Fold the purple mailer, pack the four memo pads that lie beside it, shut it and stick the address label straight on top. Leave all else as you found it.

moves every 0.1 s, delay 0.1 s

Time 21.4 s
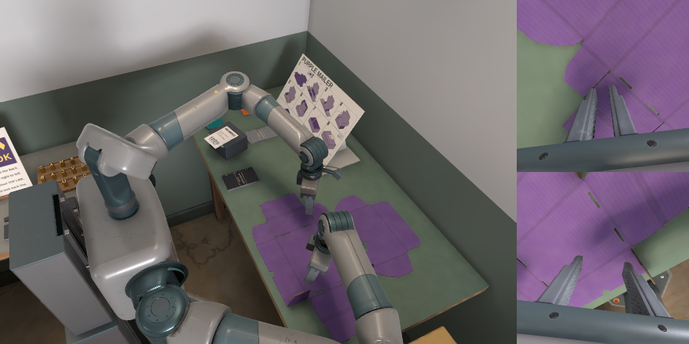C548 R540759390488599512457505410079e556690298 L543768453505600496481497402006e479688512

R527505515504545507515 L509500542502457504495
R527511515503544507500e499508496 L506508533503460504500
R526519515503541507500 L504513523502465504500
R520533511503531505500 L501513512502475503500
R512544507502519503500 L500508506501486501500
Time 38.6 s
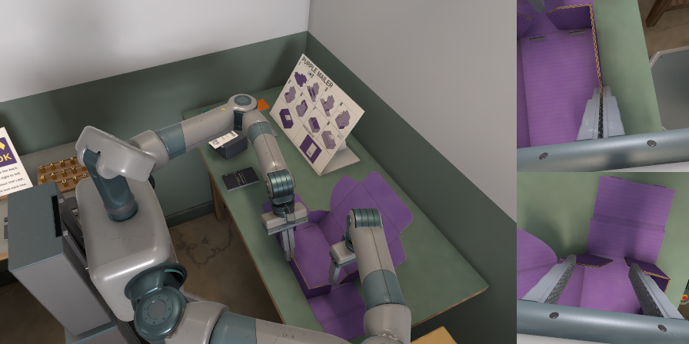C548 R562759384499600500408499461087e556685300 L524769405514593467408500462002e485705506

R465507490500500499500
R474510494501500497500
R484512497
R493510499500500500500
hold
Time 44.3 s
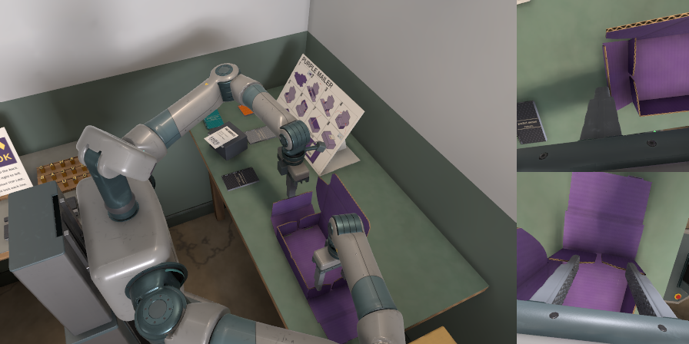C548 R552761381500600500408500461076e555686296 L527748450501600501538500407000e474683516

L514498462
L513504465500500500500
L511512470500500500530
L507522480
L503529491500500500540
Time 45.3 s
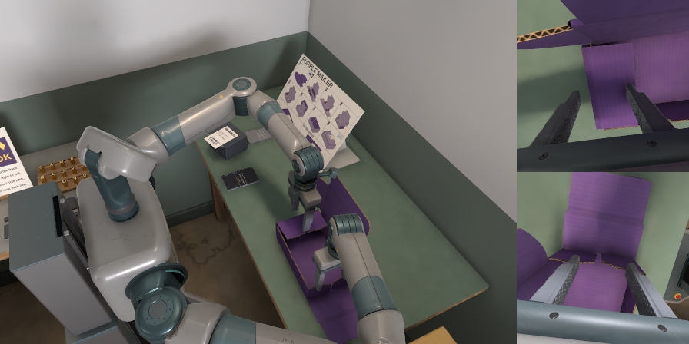C548 R552761381500600500408500461076e555686296 L533758434500600500537500407074e486688504

L499527499500501500482
L499527499
L499528501501500501486
L499525500e503512497
L499519500
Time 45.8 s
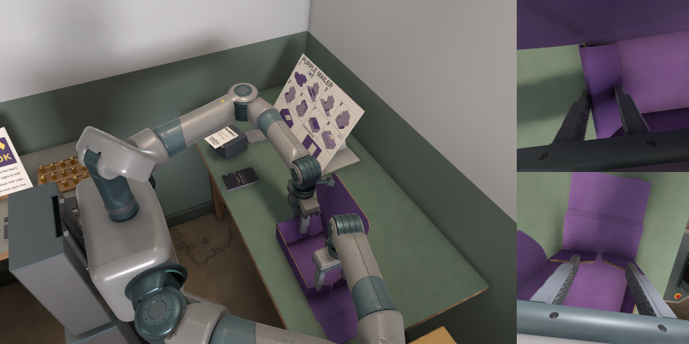C548 R552761381500600500408500461076e555686296 L533768433500600500537500407038e486695504

L499512501
L498506503500500500488
L498501504
L498497505500500500490
L498496505500500500490
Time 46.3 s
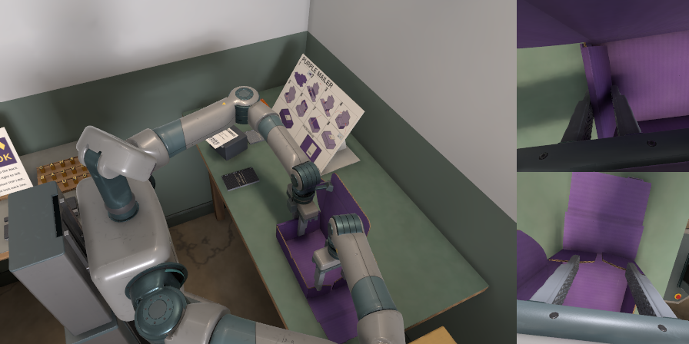C548 R552761381500600500408500461076e555686296 L533773434499600500537500407026e486697504

L498496505500500500490
L498497504501500500491
L499498501500500500495
L499498501501500500495
hold
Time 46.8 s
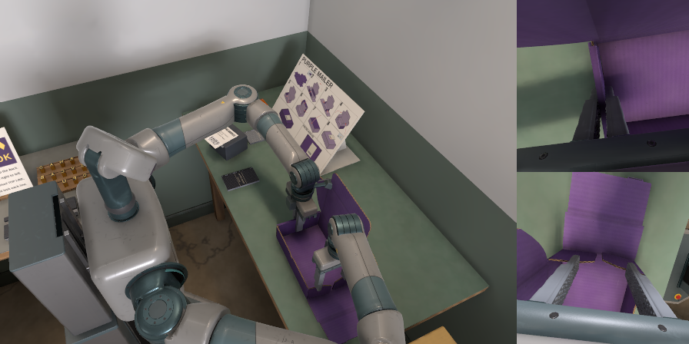C548 R552761381500600500408500461076e555686296 L532772436499600500537500407008e485696506

hold
L500499500499500500507
hold
L500500500
L500505500
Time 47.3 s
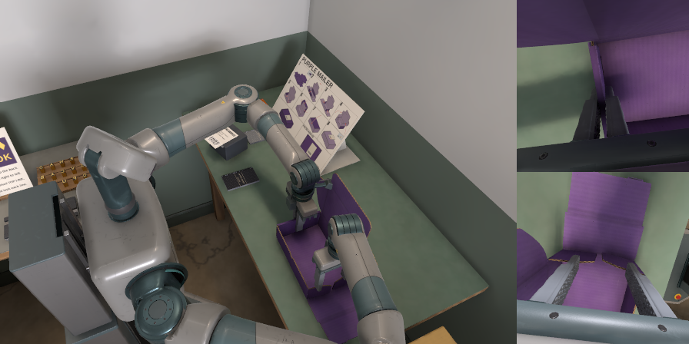C548 R552761381500600500408500461076e555686296 L532772436499600501537501407009e485696505

L499511500
L499513500
L499514500500500500500
L499516500
L499518500
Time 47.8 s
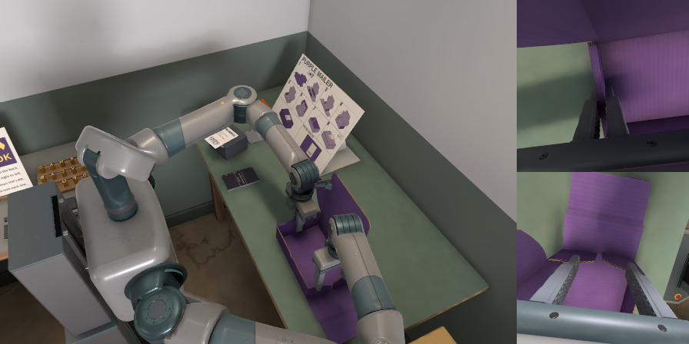C548 R552761381500600500408500461076e555686296 L532773436500600500537500407009e485697506

L499518500
L499519500
hold
hold
hold
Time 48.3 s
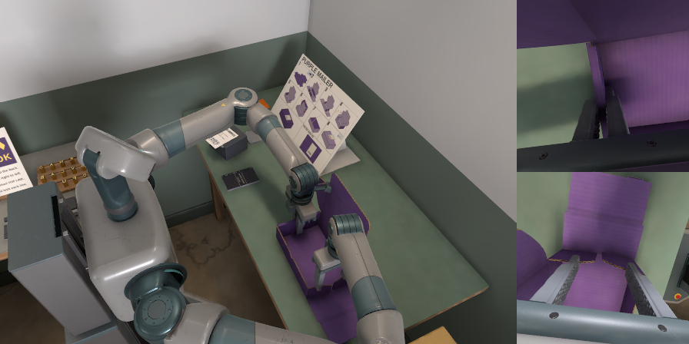C548 R552761381500600500408500461076e555686296 L532776436500600500537500407009e486699505

hold
hold
R499496496500496500497 L499505500500500501490
R499487492500491500486 L499502500
R498486483500480500500 L499501500
R497488475500470500489 L498501501
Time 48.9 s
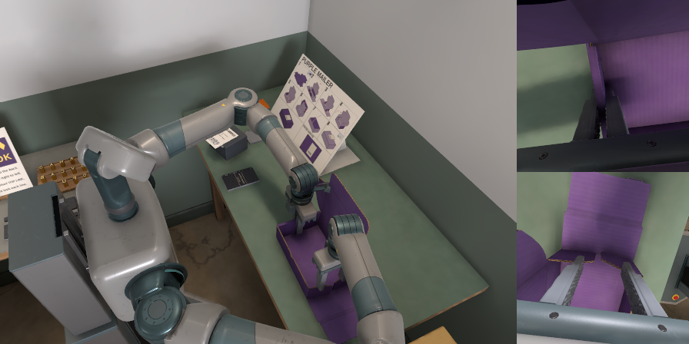C548 R552761380499600500409499458062e554686295 L532776436500600500537500407009e485699506

R497496469500461500500 L495501506
R499502466500457500489e487506467 L493501513
R503506467500456501500e487507469 L490501519
R507507468500456501488e487508471 L490501522
R512509470500455501500e488509475 L492503518
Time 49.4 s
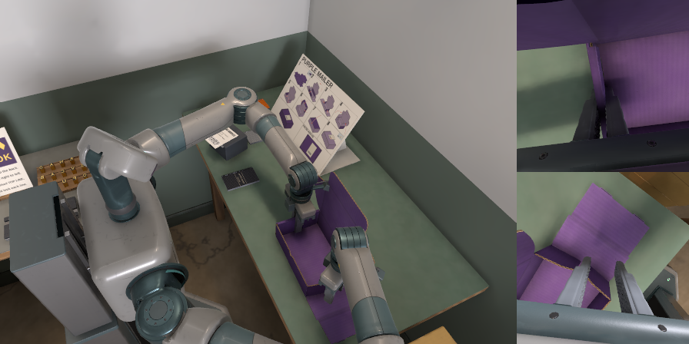C548 R552759369499600501438500421040e550686284 L531776438500600500537500407008e483699508

R516510471500455501489 L494505511
R519511472500455501500
R521511472500455500491
R522512473500455500500
R521514474500456500495
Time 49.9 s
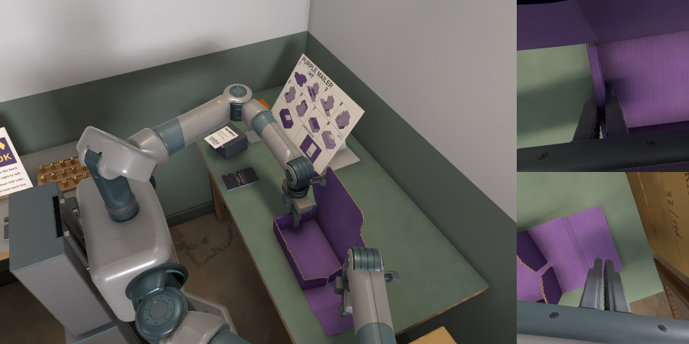C548 R559762358497600500493500400005e546690274 L530776442500600500537500407008e480699511

R518520478500462500500
R514525482500470500500
R509521489500481500500
L498505501
R501505498
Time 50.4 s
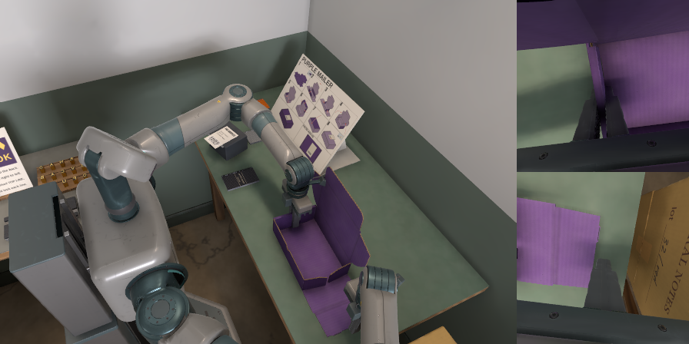C548 R566770350497600499540501408000e543695269 L530776442500600500537500407008e480699511

R500501500
Re501496502
hold
hold
hold
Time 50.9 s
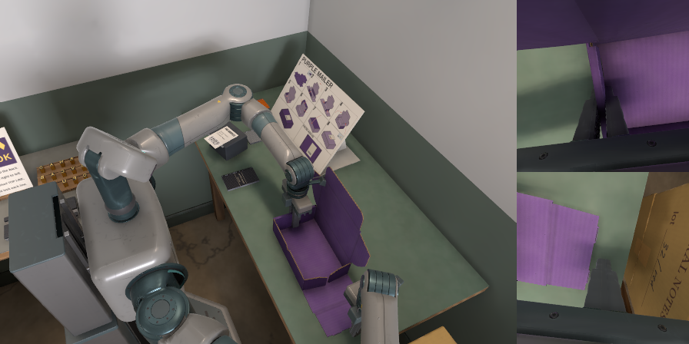C548 R566772349497600499543501410000e542695269 L530776442500600500537500407008e480699511

hold
R499509501
R499518502
R498521502
R498516504
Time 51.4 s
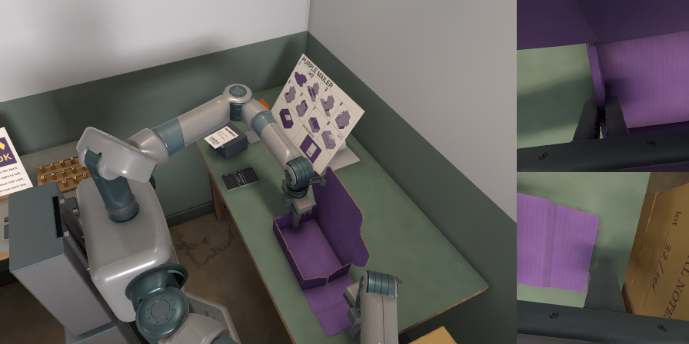C548 R566776349497600499543500410000e543696270 L530776442501600500537500407008e480699511

R497508507
R496503510
R496500509
R497499507500500498500
R498497504503500491500
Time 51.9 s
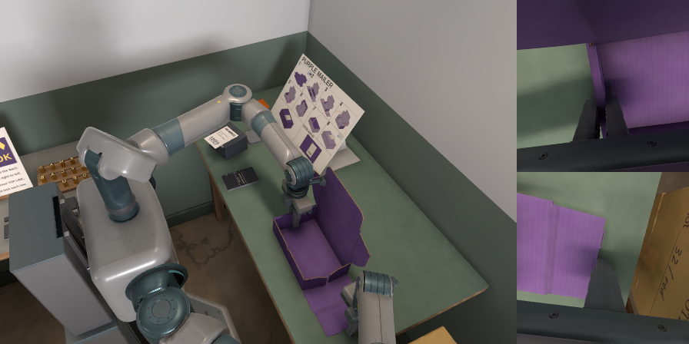C548 R565778352497600499543500410000e544697271 L530776442501600500537500407008e480699511

R498494502506500482500
R498491502509500476500
R498487503510501474500
R497480505510506481500
R496473508508512490500
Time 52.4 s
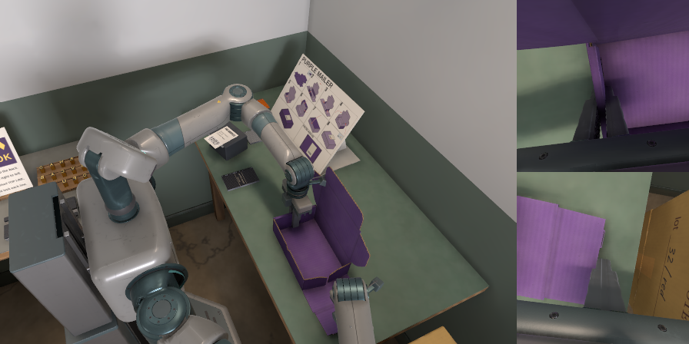C548 R565776352521597507541498409000e540698265 L530776443501600500536500407008e480699511

R494463513506513498500
R493455519503510503500e511480516
R490452527499504509500e519472528
R487452534496500513500e526470541
R484457540494497516500e530472551
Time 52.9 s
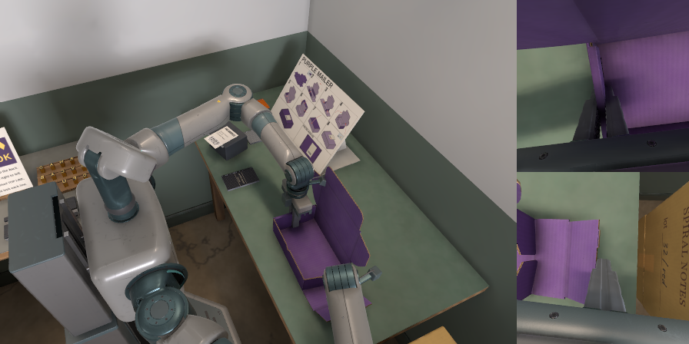C548 R563761357524597509530502405000e540693265 L530776443501600500537500407008e480699511

R483462543493496517500e530475555
R482468545494495516500e528479559
R482475546495495514500e524481557
R482482545497496510500
R483489542
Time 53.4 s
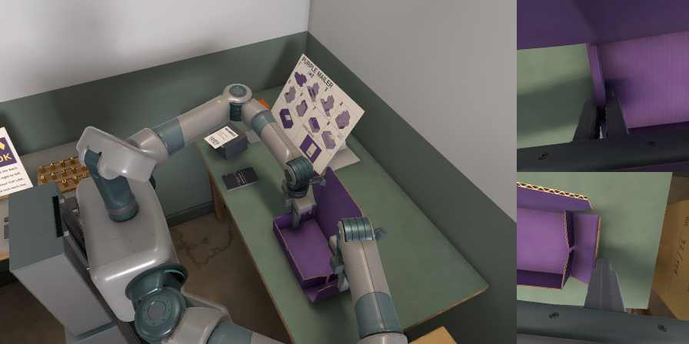C548 R557748373503600501535500406000e550684285 L530776443501600500537500407008e480699511

R484493540
R485497538
R486504535
R488512531500500500530
R492522520
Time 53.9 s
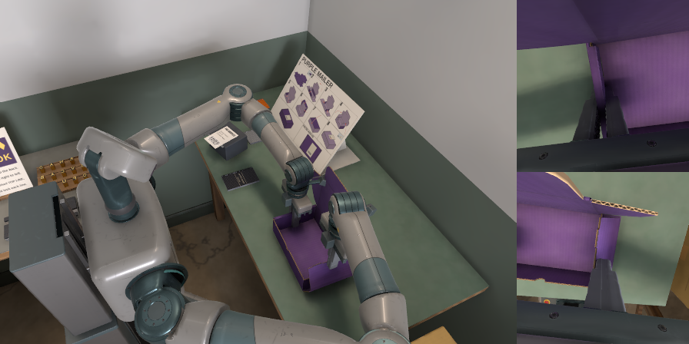C548 R551747387500600500536500407000e555680302 L530776443501600500537500407008e480699511

R496529510500500500540
R499531501500500500535
R500530498500500500521
R500528497e502515499
R500527499500500500496e502514500
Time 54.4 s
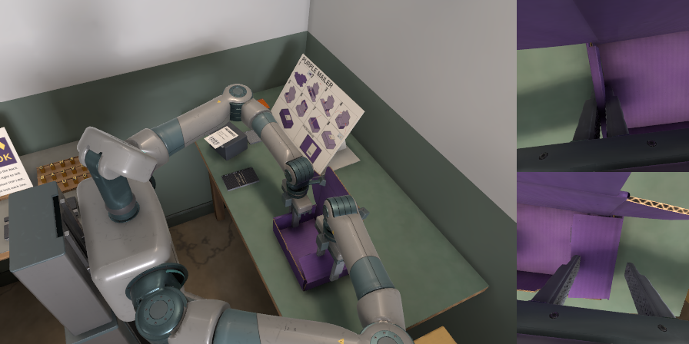C548 R550757391500600500536500407074e557686306 L530776443501600500537500407008e480699511

R500526500e502513502
R499526501500499500482e502515503
R499527500e502516503
R500527499499500500486e501514504
R499526500 Le501501498
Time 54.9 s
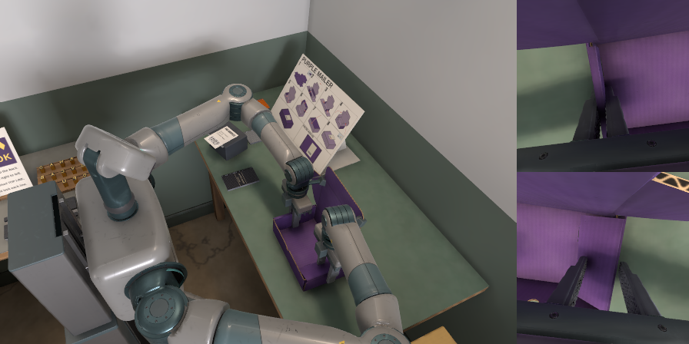C548 R550766391500600502537502407040e558690306 L530776442501600500537500407008e480699511

R500521500
R500511500
R500506498500500500488
R501501495
R501497494500500500490
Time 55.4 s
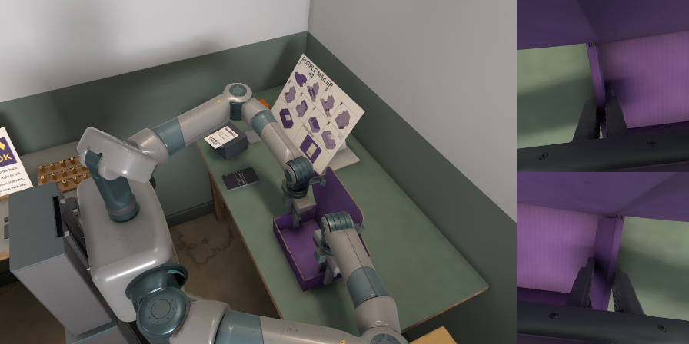C548 R550773391500600501536501407026e558694307 L530776442501600500537500407008e480698511

R501495494499500500488
R501495495499500499492
R501496496499500499492
R501497498500500500495
hold
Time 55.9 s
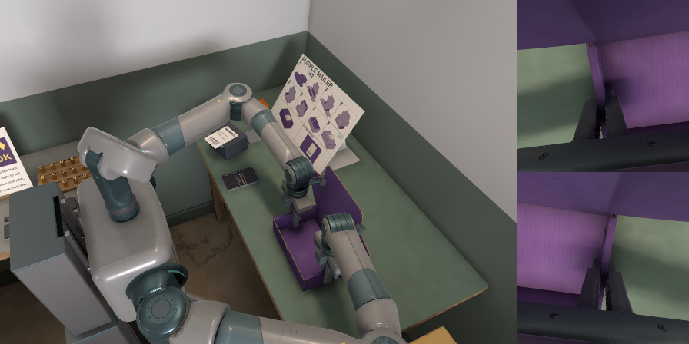C548 R550772389500600500536500407009e558693305 L530776442501600500537499407008e480698511

hold
hold
R499497499501500500507
hold
R499499499
R500504499
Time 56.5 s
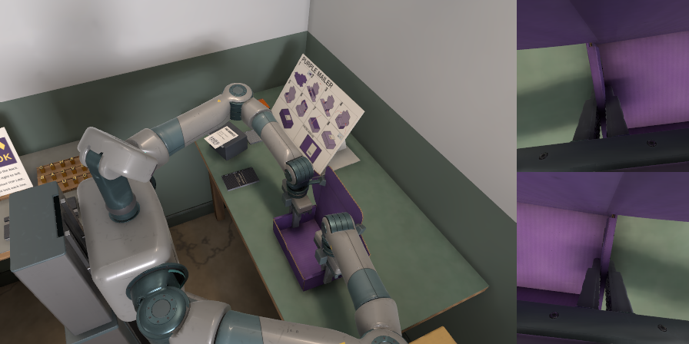C548 R550772389500600499536499407009e558693306 L530776442501600500537499407008e480698511

R500510499
R500512499
R500513499
R500515499
R500517499
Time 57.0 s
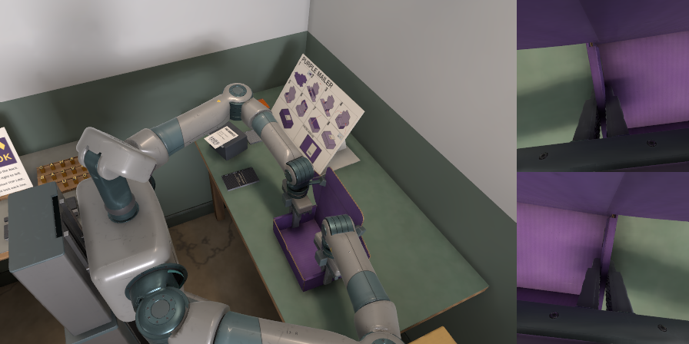C548 R551773389500600500537500407010e558694305 L530776442501600500537500407008e481698511

R500518499
R499518499
R499515499
hold
hold
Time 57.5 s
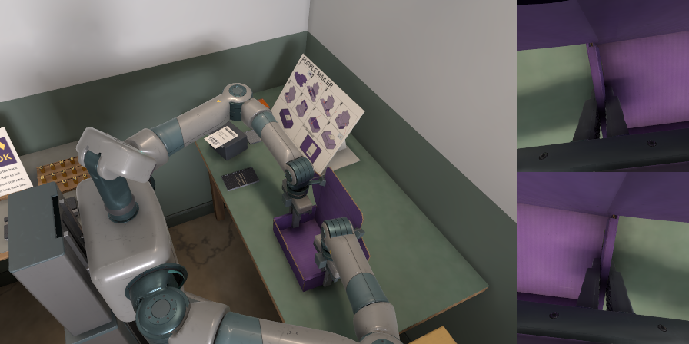C548 R551776389501600500537500407010e558696305 L530776442501600500537500407008e481698511

hold
R499504499 L497502501
R499499499499500501515 L497500501500500501515
hold
R499498499 L498499501
R498496500500500500500
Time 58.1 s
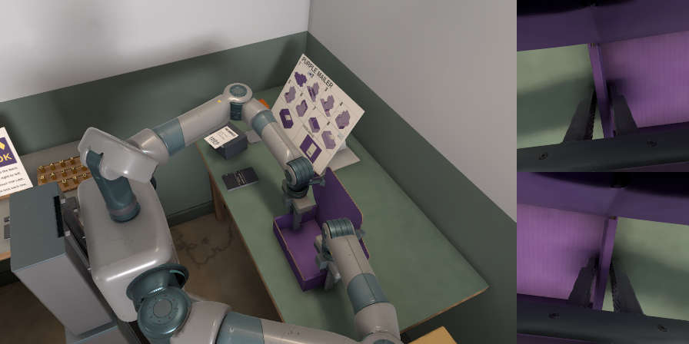C548 R551777389500600500536500407024e558697305 L530777443500600500537500407023e480699511

R498494500 L498495500
R498485500 L499486499
R499473500 L500474499
R499463500 L500463499
R499458499 L499458499
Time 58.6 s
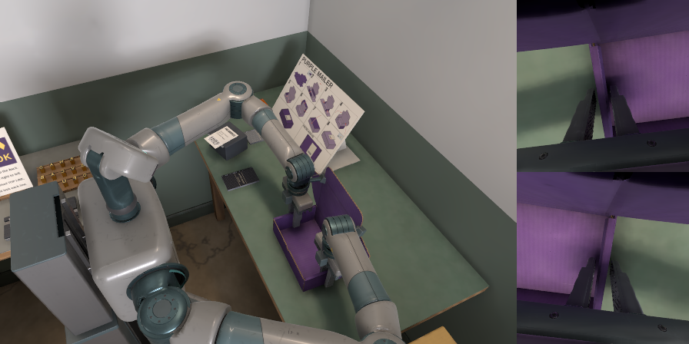C548 R551772389500600500536500407024e558694305 L530772443500600500537500407023e480697511

R499456500 L499456499
R499459499 L499458499
R499469500 L500468499
hold
L499492500
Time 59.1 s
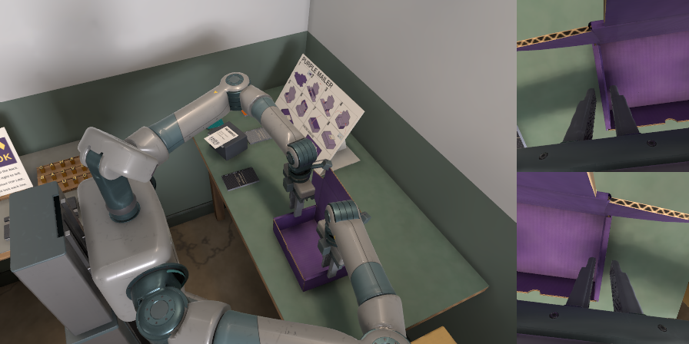C548 R551757388500600500536500407024e557687304 L530757442500600500537500407023e480688511

hold
hold
R499499500500500500476 L499499500500500500476
hold
hold
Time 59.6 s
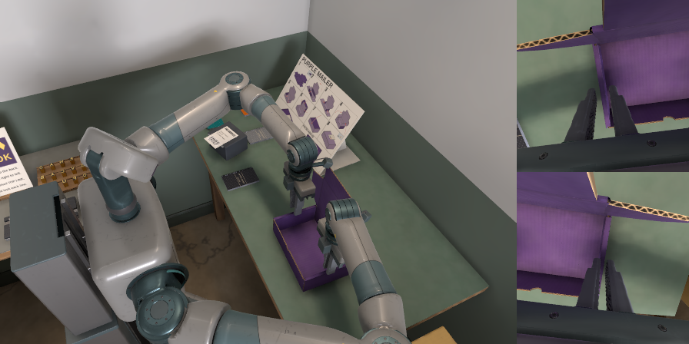C548 R551756388500600500536500407000e557686304 L530756442500600500537500407006e480687511

hold
R499500500 L499501500
R499505500e501501502 L499505500
R499510500e501503501 L499510500
R499515500 L498515500
R499517500 L498517500
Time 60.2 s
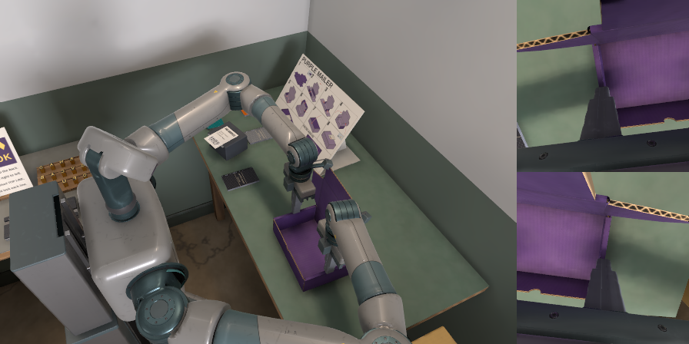C548 R551758388500600500536500407000e557686304 L530758442500600500537500407000e480687511

L498513500
R499506500 L498508501
R499492500 L499494501
R499478500 L499480501
R499475500 L499477501
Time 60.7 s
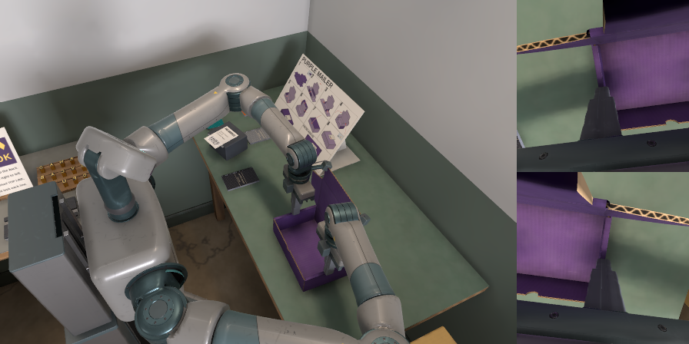C548 R551759388500600500536500407000e557687304 L530759442500600500537500407000e480689511

R498478500 L498479500
hold
L498496500
hold
hold
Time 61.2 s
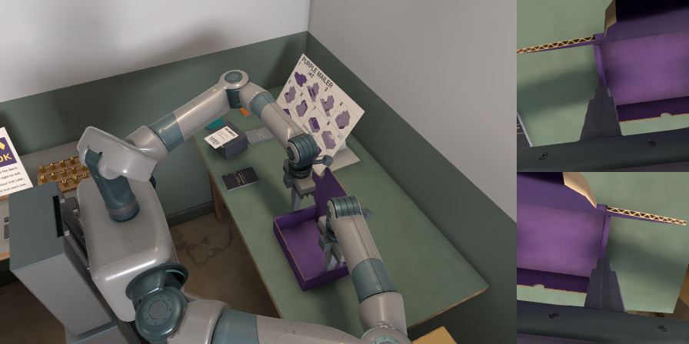C548 R551753388500600500536500407000e556684304 L530754442500600500537500407000e480686511

hold
hold
R498498500 L498499500
R497498500 L498499500
hold
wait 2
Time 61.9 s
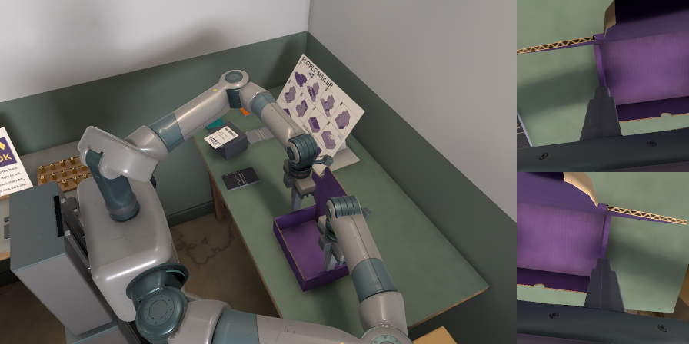C548 R550753388500600500536500407000e556684304 L530753442500600500537500407000e480686511

hold
R501492492 L496490503500505500510
R503486481 L493482507500512500512
R507482463 L486482514500523500500e487492512
R510484447 L480488519500534500508e481498519
R513486436 L477496525500541500500e477504523
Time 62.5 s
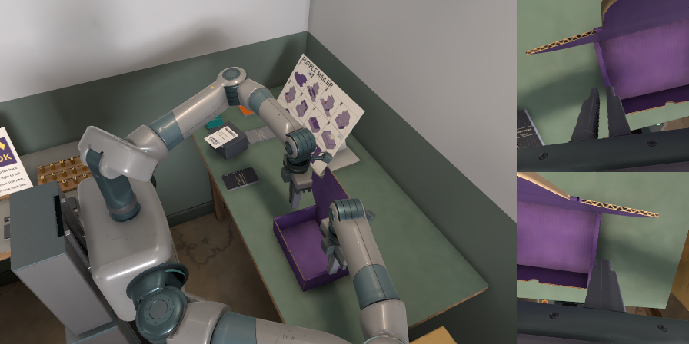C548 R552750382500600500536500407000e555683299 L527749444500600500523500403020e478684512

R514488432 L475500527500545500508e475507524
R514489434 L475502528500546500500e473510525
R512490440 L474502528500547500509e472508524
R508493457 L474503528500547501500
L474502528500547501508
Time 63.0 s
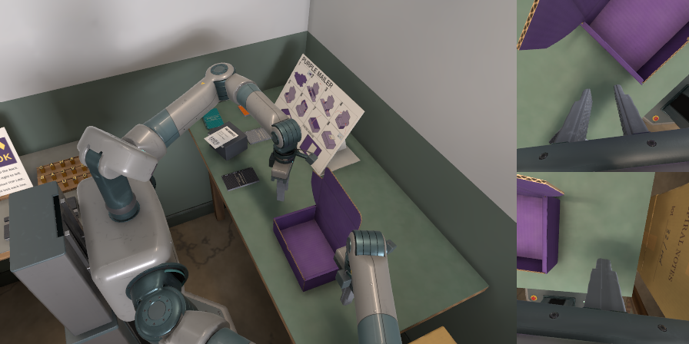C548 R558745358500600501537501407000e545684275 L518750454500600500465500406037e468685521

L474503528500547501500
L474503529500547500509
L474502529500547500500
L473502528500547500508
L473502527500547500500
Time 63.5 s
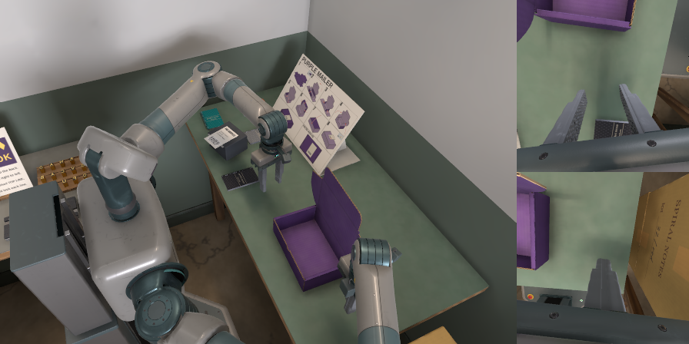C548 R559745354500600500536500407000e542685270 L509751465500600500417500445062e456689530

L474502528500547500509e465507518
L474502528500547500500e464505517
L474502528500547501508
L474502528500548501500
L474502528500547501508
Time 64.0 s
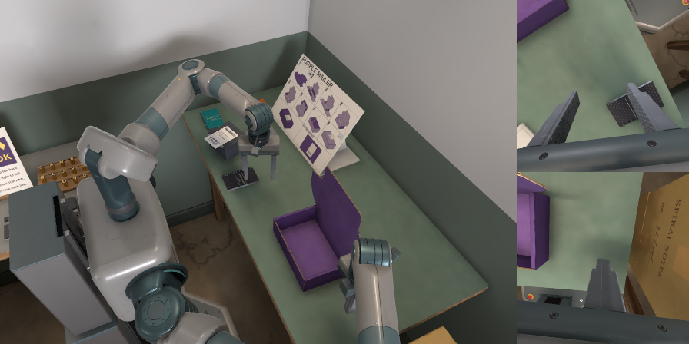C548 R559745354500600500536500407000e542685270 L499752476500600500400500504079e442692537

L474502528500547500500
L474503527500547500509
L474503527500547500500
L474504527500547500508
L474509527500547500500e460506508
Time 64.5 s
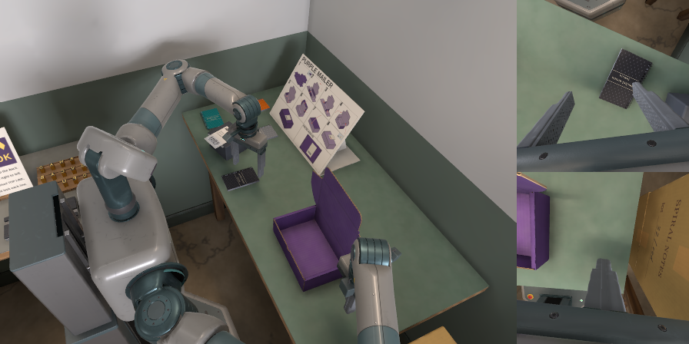C548 R559745354500600500536500407000e542685271 L489753486500600500422500562104e427695541

L475517526500545500500
L481530520500535500500
L487540513500523500500
L493534506
L497521502
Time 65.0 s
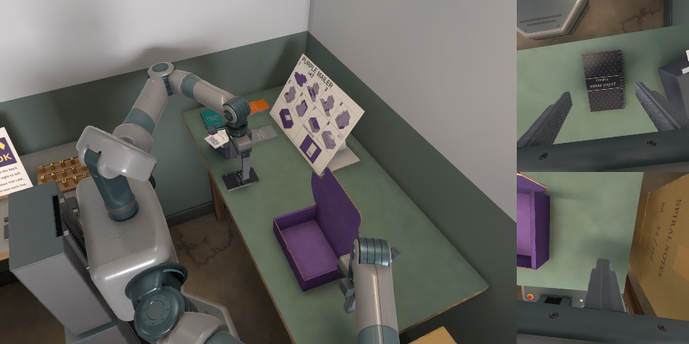C548 R559745354500600500536500407000e543685271 L481764494499600500461500592104e412700544

R499499499 L499508500500501500500
hold
L499500500
hold
hold
hold
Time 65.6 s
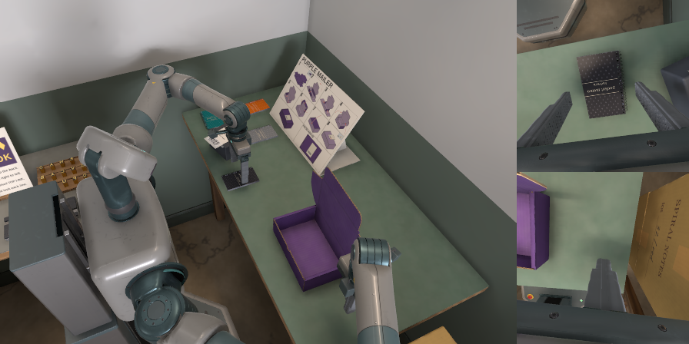C548 R559745354500600500536500407000e542685271 L481766495499600500462500592104e412701544

hold
R500499499
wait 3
L499513500
L499526501
L499533501
L499530501
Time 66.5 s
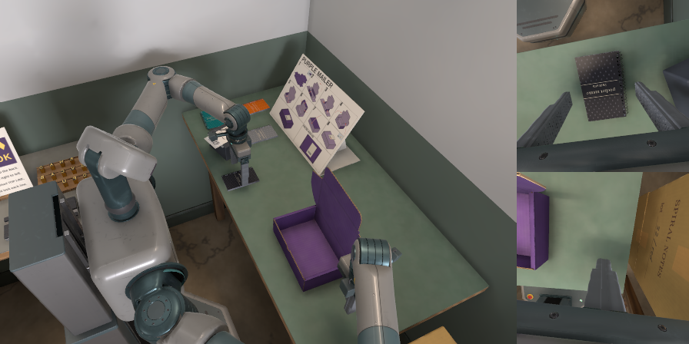C548 R559745353500600500536500407000e542685270 L481771495499600500462500592104e412703544

L499519500
L499510499500500500465
L499503499
hold
hold
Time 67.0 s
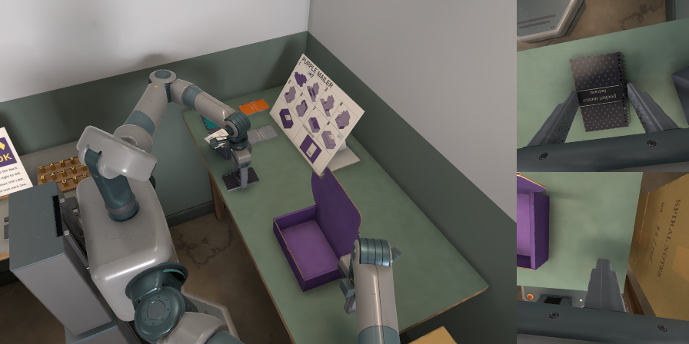C548 R559745353500600500536500407000e542685270 L481777495499600500462500592079e412706544

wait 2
L499497500
L499483500
L500465499500499499500
L505448493500494499500e512477499
L512440484500487500500e526473498
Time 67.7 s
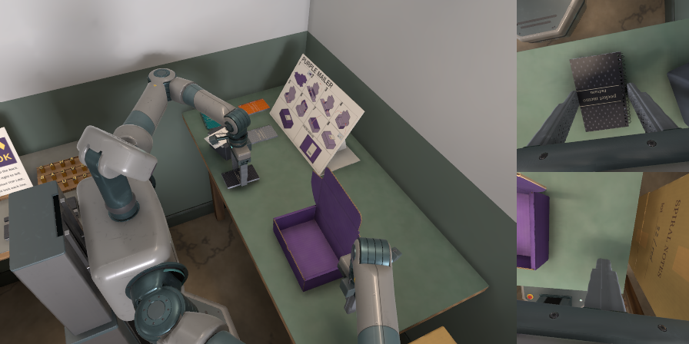C548 R559745354500600500536500407000e542685270 L481772495500600500461500592079e411705544

L524450468500476500500e548475492
L535465455500465501500
L542480444500457501500
L545488440501453500500
L546491438501452500500
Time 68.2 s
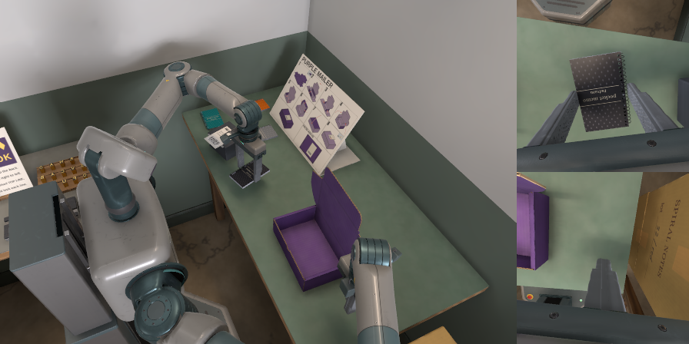C548 R559745354500600500536500407000e542685270 L492756482499600500430499571079e429696541

L546493437500452499500
L547494437500451499500e575490460
L547494437500451499500
L547494437500452499500
L546494437500454499500
